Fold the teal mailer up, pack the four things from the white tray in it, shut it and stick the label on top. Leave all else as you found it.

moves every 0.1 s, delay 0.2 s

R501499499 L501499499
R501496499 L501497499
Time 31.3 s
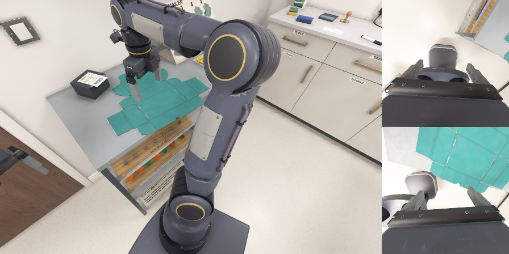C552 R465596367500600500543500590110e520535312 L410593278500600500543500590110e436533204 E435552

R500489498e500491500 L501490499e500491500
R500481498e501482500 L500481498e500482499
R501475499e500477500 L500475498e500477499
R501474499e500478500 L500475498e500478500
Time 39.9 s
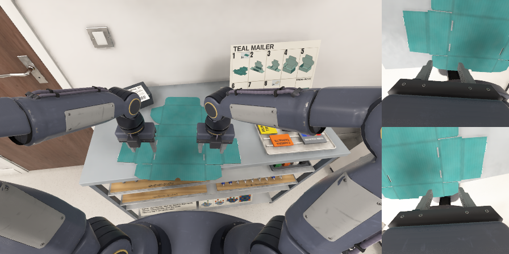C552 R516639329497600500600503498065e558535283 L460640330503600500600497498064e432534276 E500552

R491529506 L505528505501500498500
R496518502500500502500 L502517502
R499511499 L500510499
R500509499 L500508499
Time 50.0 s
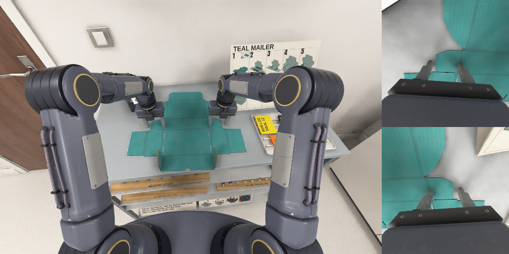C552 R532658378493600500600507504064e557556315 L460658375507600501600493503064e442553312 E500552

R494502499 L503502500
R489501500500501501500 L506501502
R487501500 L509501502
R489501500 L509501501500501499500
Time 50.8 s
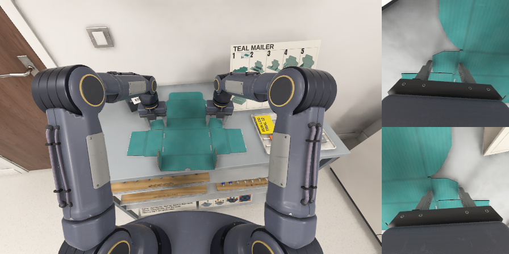C552 R529658378494600500600506502065e554557316 L462658376505600500600495504065e444554313 E500552

R494491498 L505491499
R493487498 L506487499
R491484498500500503500 L509484499501500497500
R489481498500500505500 L511481499501500494500
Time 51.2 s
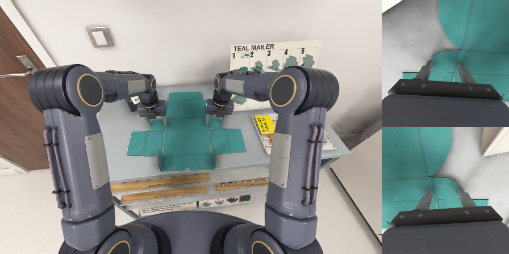C552 R529655378494600500600506503065e554555314 L462655376505600500600495503065e444553312 E500552

R486481498500499507500 L514481499500501492500
R487484498500499509500 L513484499500501491500
R503493499500500510500 L497493498500500491500
R520504499500500509500 L481504498500500491500
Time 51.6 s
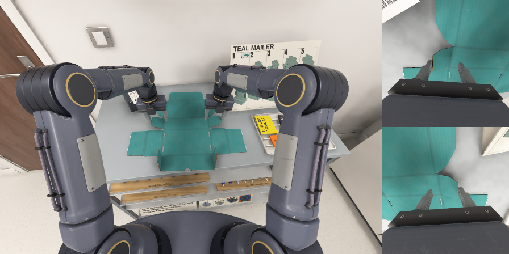C552 R526647378487599500599513503065e557553312 L465647376513599500599487503065e441551309 E500552

R521515500500500507500 L480515499500500493500
R510520499500500506500 L490520499501500494500
R502518499 L498517498
R500509499500500501500 L499509498
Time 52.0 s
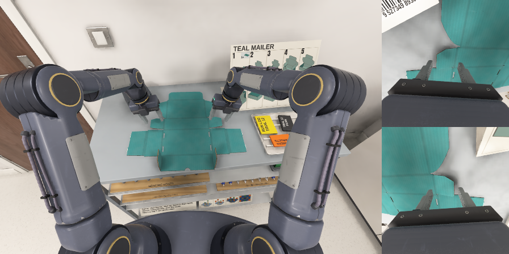C552 R532653378477597499597523503064e565556313 L459653376523597500597477503064e433553310 E500552

R500503498 L501503499
hold
hold
hold
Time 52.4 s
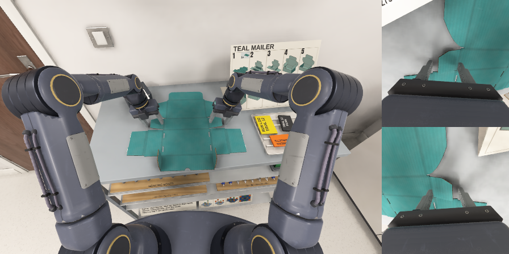C552 R532655378476597499597524503064e565557314 L459655375524597501597476503064e433554311 E500552

hold
Le489505501
Le480508501
Le478509501
Le478510502
Le479512502
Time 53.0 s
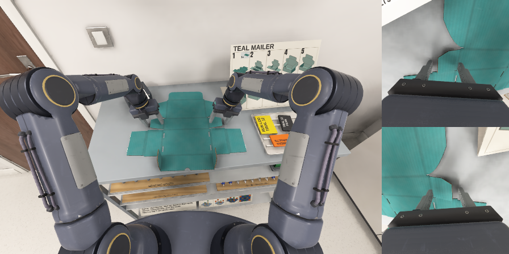C552 R532655378476597499597524503064e565557314 L459655375524597501597476503064e427556311 E500552

Le479513502
Le479514502
Le480515502
Le482515502
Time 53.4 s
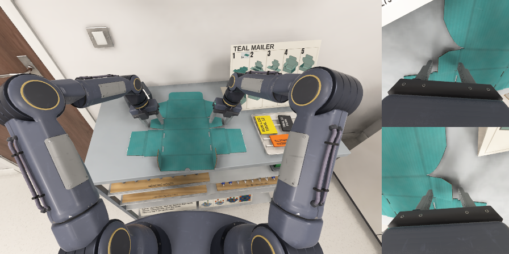C552 R532655378476597499597524503064e565557314 L459655375524597501597476503064e418561311 E500552

hold
L500499499
hold
hold
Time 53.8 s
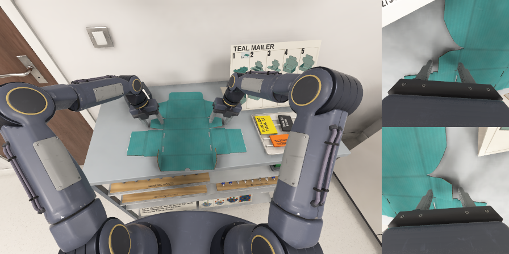C552 R532655378476597499597524503064e565557314 L459655375524597501597476503064e413565311 E500552

hold
Re511506503
Re520510503
Re522512504
Re520512504
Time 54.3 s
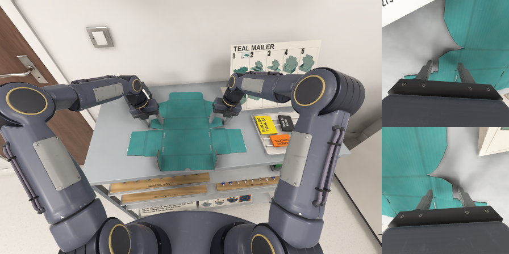C552 R532655378476597499597524503064e569558314 L459655375524597501597476503064e413565311 E500552

Re519513504
Re519514504
Re519515504
Re516514504
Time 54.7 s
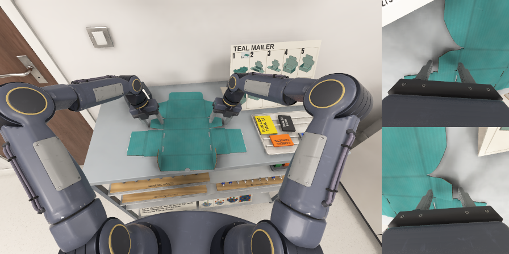C552 R532655378476597499597524503064e578563315 L459655375524597501597476503064e413565311 E500552

hold
hold
hold
R492496499500500502500 L508496499500500498500
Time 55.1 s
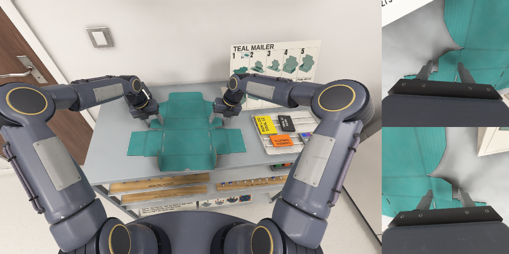C552 R532656378476597499597524503064e582567316 L459655375524597501597476503064e413565311 E500552

R485493499500500505500 L515492500500500495500
R483487498500500510500 L516487500500500490500
R487483498500500514500 L513483499501500486500
R481480498499500518500 L519480499501501482500
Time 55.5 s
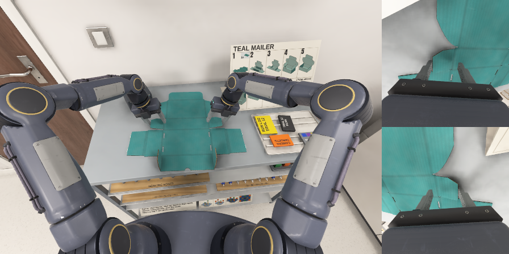C552 R528653378469595499595531502065e583567315 L462653376531595501595469503065e412565311 E500552

R480481499499500519478 L519481500501500481478
R481486499500500519500 L518486500501500481500
R484493498500500517500 L517493499501500483500e482521502
R480500498500500513500 L521500499500500488500
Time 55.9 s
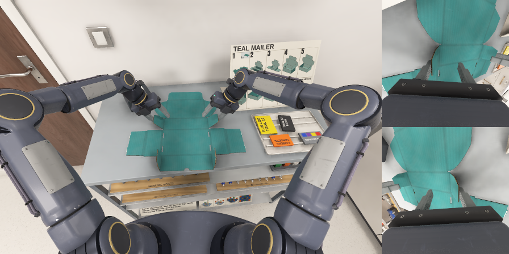C552 R520645377446584498584554502056e590570314 L470645376554584502584446502062e405568309 E500552

R475504498500500508500 L525504500500500493500
R475509498 L525509500500500496500
R480513498 L520513500
R487513499 L513513499
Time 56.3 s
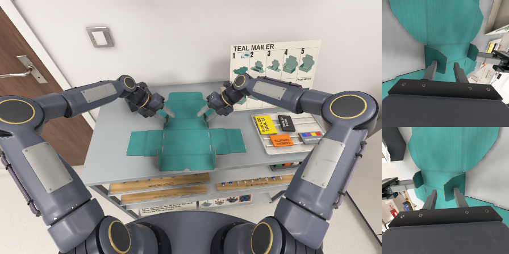C552 R511647377436577498577564502042e591575317 L479647376564577502577436502042e404574312 E500552

R494511499 L507511499
R498506499 L502506499
hold
hold
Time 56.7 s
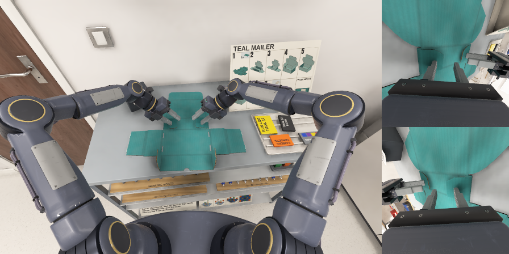C552 R507651377436577498577564502042e589577319 L483651376564577502577436502042e405576315 E500552

R506488499500500493500 L495489499500500508500
R512476499500500485500e484473493 L488477498500500515500
R517470497501500482500 L483470496500500518500
R520474495501500481500 L480473493499500519500
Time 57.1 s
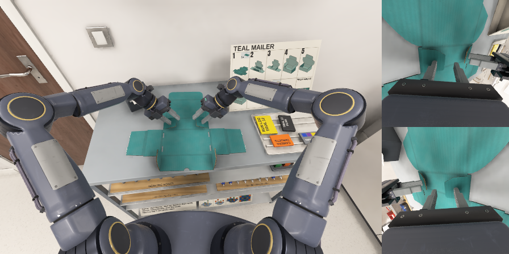C552 R510647377444583498583556502042e586571317 L480647376556583502583444502042e409570312 E500552

R524477491501500482500 L477476489500500519500
R525481484501500483488 L476480483501500517488
R520488471503501487500 L482488471503499513500
R512494459506501491500 L490495459505499509500
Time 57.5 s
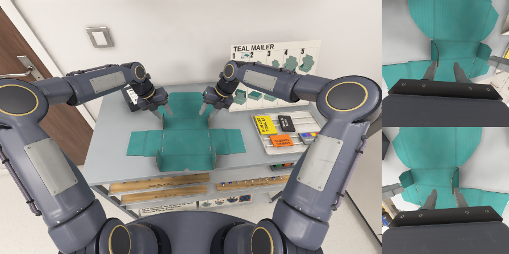C552 R519638373468595500595532503042e580559310 L471637372532595502595468503042e415557305 E500552

R507499452508501494500 L496499451507499507500
R504501452509501495500 L499501449508499506500e501475457
R503502457511501494500 L501503451510499507500e505477457
R500502463513502492500 L502505453512498509500e510479458
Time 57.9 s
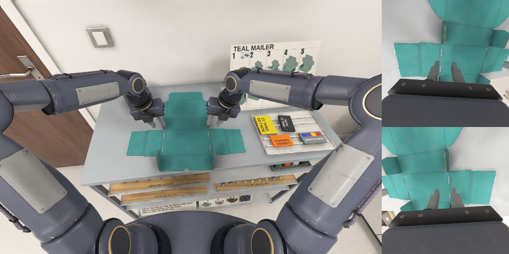C552 R523637355478597511598522504030e581546294 L469636353521597512598479502030e416545288 E500552

R499503468514502490500 L504505455514498510500
R499503471514502490500 L503505456514498510500
R499503474514502491500 L503505460513498509500
R499503477512502493500 L503505466511498508500
